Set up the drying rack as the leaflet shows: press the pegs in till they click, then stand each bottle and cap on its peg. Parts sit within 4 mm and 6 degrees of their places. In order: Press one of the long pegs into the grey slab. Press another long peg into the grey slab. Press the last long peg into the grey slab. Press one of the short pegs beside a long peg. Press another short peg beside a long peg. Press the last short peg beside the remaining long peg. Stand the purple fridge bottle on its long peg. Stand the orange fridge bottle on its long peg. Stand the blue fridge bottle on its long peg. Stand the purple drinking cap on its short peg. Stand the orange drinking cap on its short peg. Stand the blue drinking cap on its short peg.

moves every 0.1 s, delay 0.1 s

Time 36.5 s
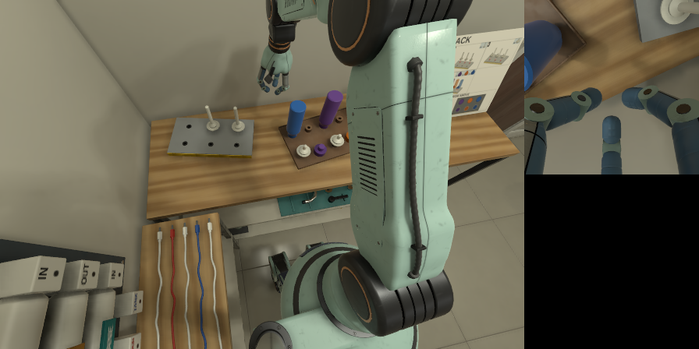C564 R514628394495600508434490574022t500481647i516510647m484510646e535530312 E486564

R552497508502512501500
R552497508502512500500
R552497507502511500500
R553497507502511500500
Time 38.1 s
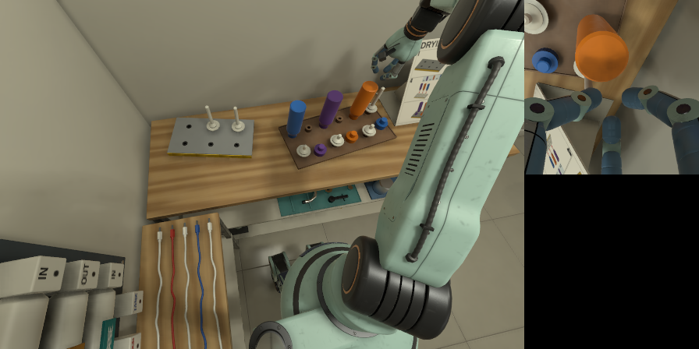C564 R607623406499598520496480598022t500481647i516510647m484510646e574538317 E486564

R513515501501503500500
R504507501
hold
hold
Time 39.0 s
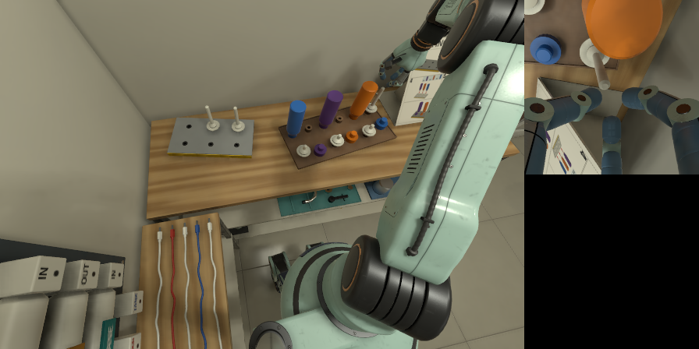C564 R615632407500598522501478598022t500481647i516510647m484510646e579543320 E486564

R500519500
R500512500
R500506500
hold
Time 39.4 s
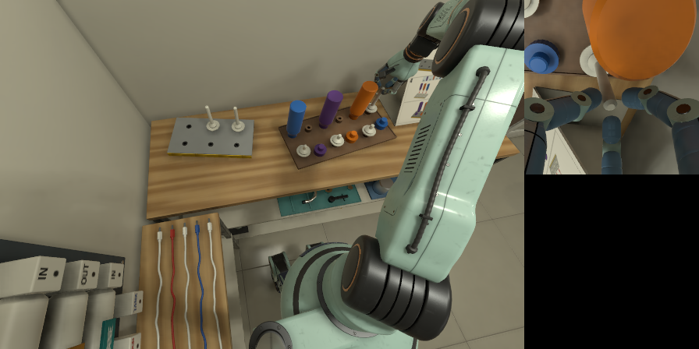C564 R615641407500598522501478598022t500481647i516510647m484510646e579546322 E486564

R500500500
hold
Rt500506500i495497500m504498500
hold
R500501500t500506500m504498500
Rt500506500i495497500m504498500
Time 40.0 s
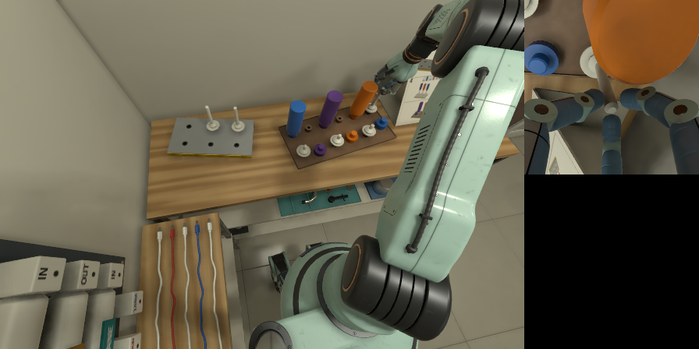C564 R615641407500598522501478598016t500485647i514508647m486508646e579546322 E486564

Rt500501499i499499499m504498500
Rm504497500
R500499500t500507497i491494495m507495496
R500491500t500519491i478487486m519489487
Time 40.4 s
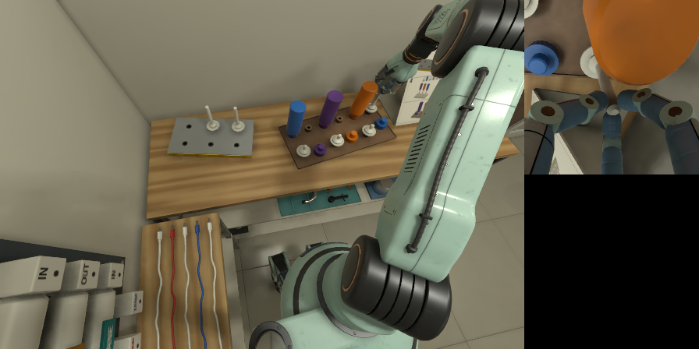C564 R615641407500598522501478598011t500487647i512507647m489507647e579547322 E486564

R500479500t500523487i473485481m523487482
R500464500t500521488
R500454500
R500449499t500519488
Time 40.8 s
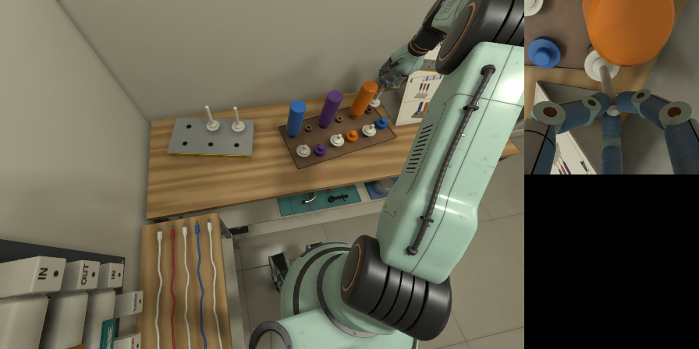C564 R615632407500598522501478598007t500490646i510507646m490506646e579543320 E486564

R499447498t500520487i474483480m524487481
R499446497t500523485i471482477m527485478
R499449494t500525483i469480473m530484475
R497460491500499500500t500526482i468480471m531483473
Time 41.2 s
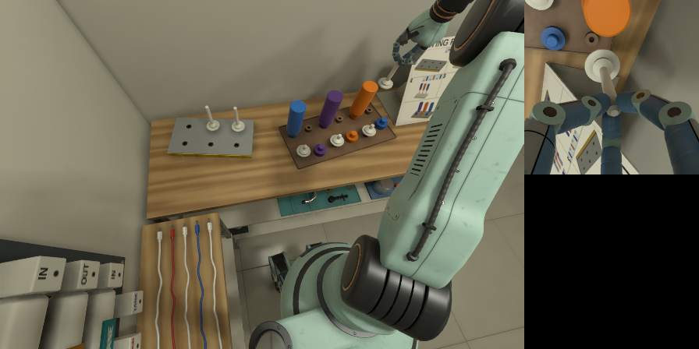C564 R614609406500598522501478597006t500490646i510507646m490506646e577536315 E486564

R494473489500498500500
R483488486499496500500t500524485i470481475m529485477
R471497485499495500500t500518489i476484482m523488484
R459501488500494500500
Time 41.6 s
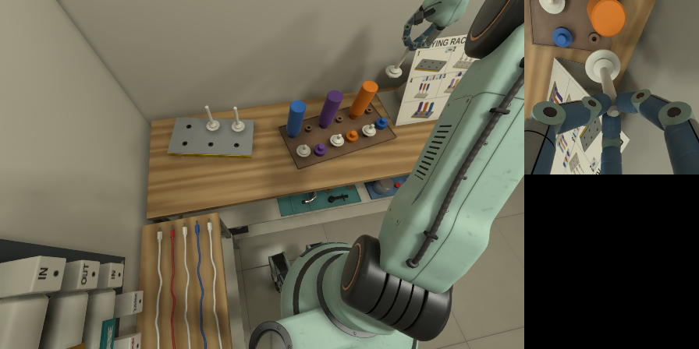C564 R610597401500598522498478598006t500491646i510507646m490506646e573529309 E486564

R451502491500494500500t500520488i475483481m525488482
R447503493500495500500t500519489i476484482m523489483
R447502495500495501500t500521487i473483479m526487480
R446502496499494501500i474483480m525487481
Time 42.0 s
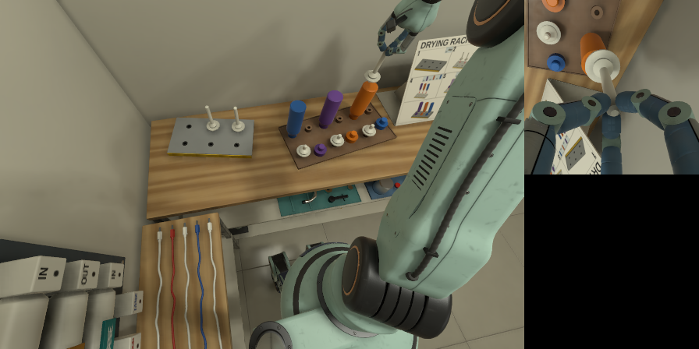C564 R590597397498597522490478597006t500490646i510507646m490506646e563521302 E486564

R446502496499494500500i473483479m526487481
R447502497500495500500t500520488i475483481m525488482
R447502497500495501500t500519488i476484481m524489483
R447503496500494501500t500520488i475483481m525488482
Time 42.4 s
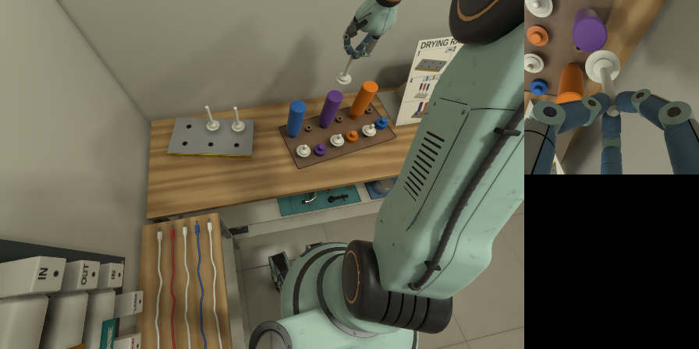C564 R566598395497598522482478596006t500490646i510507646m490506646e554517299 E486564

R447503496500494501500t500519488i476484481m524489483
R446502496500494501500t500520488i474483481m525488482
R446502496499494500500t500519489i476484482m523489484
R446503496499494500500
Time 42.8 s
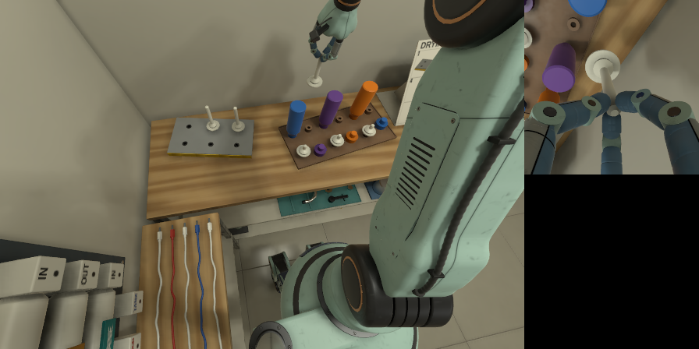C564 R542600394494597521474478594006t500490646i510506646m490506646e547516297 E486564

R447503496500495501500
R448502496500495501500
R447502496500494501500t500520488i474483480m525488482
R447503497500494501500t500519488i475484481m524489483
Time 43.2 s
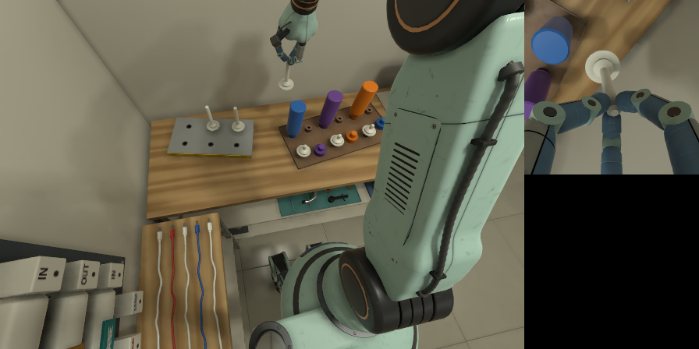C564 R519601392493598520466479592007t500490646i511506646m490506646e540517298 E486564

R447503497500494500500t500520488i474483480m525488482
R447502496500494500500t500519489i476484482m523489484
R447502496500495501500
R447502496500495501500t500520488i474483480m525488482
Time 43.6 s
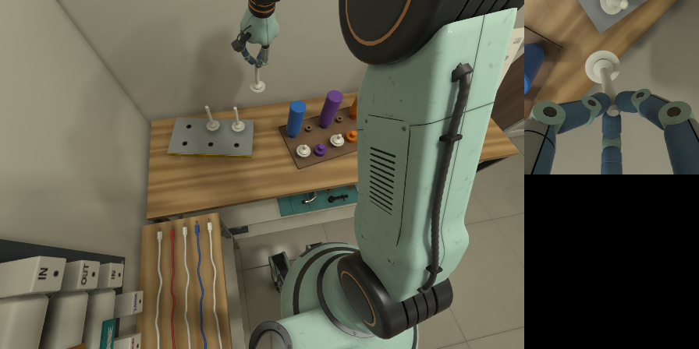C564 R495602391491598519458479588006t500490646i511506646m490506646e531521300 E486564

R447503496500494501500
R446503496501494501500t500519488i475484481m524489483
R447504496500495500500t500519489i476484482
R447506496500494500500
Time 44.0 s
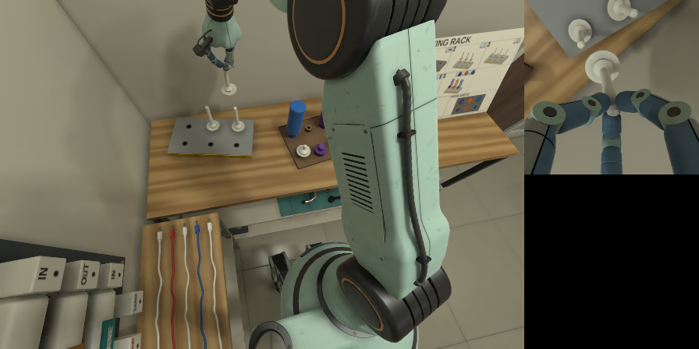C564 R471603389489598519451478584006t500490646i511506646m490506646e521527304 E486564

R447509497500494501500
R450513497500494501500t500520488i474483480m525489482
R452520496501494501500
R455528497501495501500t501523486i471482477m528487479
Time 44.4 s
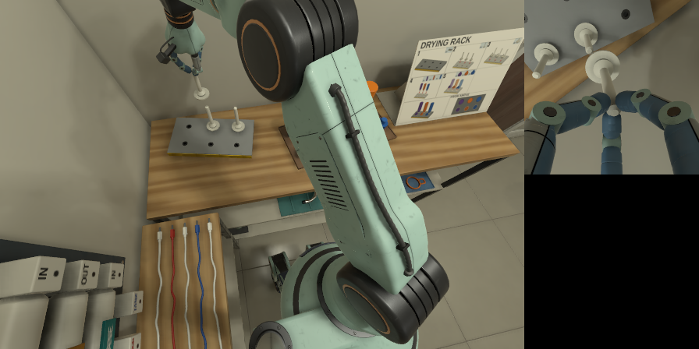C564 R448607388488598517443479580007t500490646i511506646m490506646e508539308 E486564

R462535497500495501500t501525483i469480473m530485475
R471543498500495501500t501526482i468479471m532484473
R480547499500495501500
R489542500
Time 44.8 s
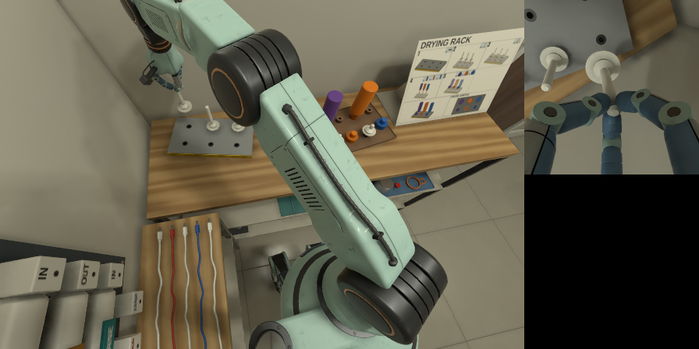C564 R431622387486598516437479575006t500491646i511506646m490506645e497554312 E486564

R495532500501499500500
R499517500
R500506499t501521487i473482478m526488480
Rt501518490i476484482m523489484
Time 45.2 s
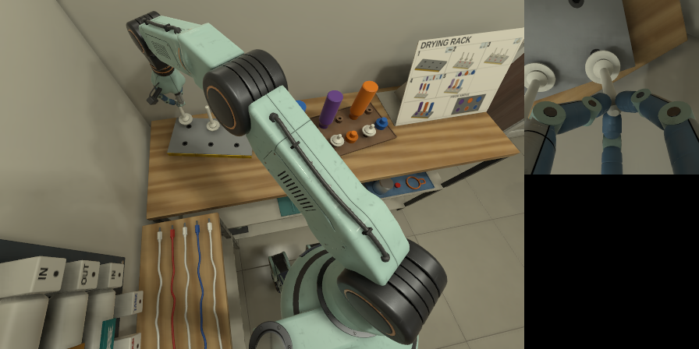C564 R428636387486598516435479573006t500491646i511506646m490506645e494561313 E486564

Rt501518489
R500500500499500500500t501518489
R500501501495500499500
R501503502492500499500
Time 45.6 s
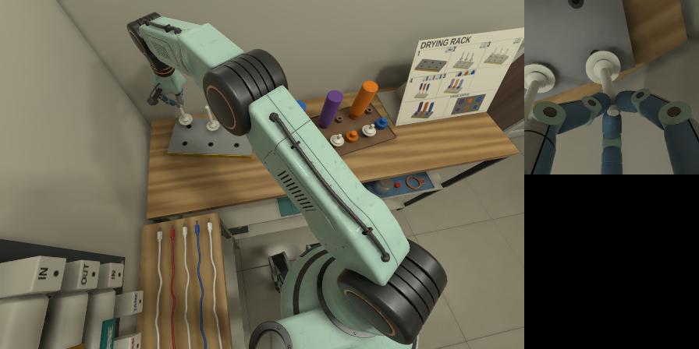C564 R428636386486598516435479573007t500490646i511506646m490506646e494561313 E486564

R501504501494500499500t501520488i474483480m525489482
R501503500t501522485i471482476m528487478
Rt501519489i475484482m524490484
R500502500t501519489
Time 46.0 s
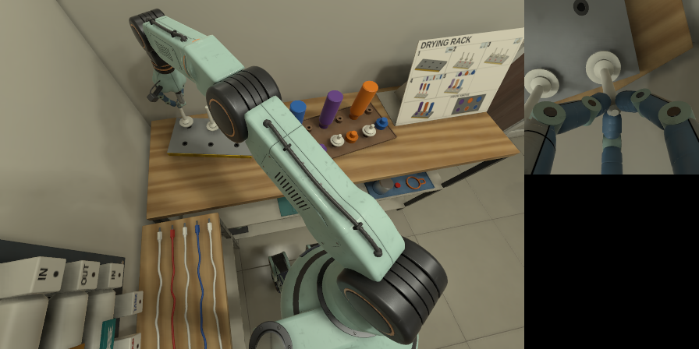C564 R428638387487599508435486575006t500491646i511506646m490506645e493570316 E486564

R500504500t501518489
R500505500t501518489i475484481
R500505500
R500505500
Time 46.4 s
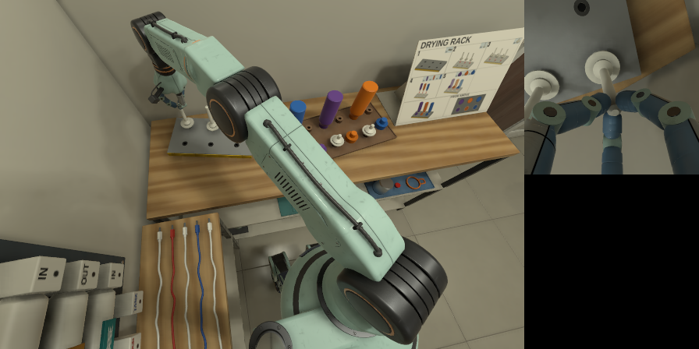C564 R428639387487599508435485575007t500491646i511506647m490506646e493570316 E486564

R500507500t501520488i473483479m525488482
R500508500t501522486i470482476m528486479
R500509500t501524484i468480472m530485475
R500509500t501525483i467480471m531484474
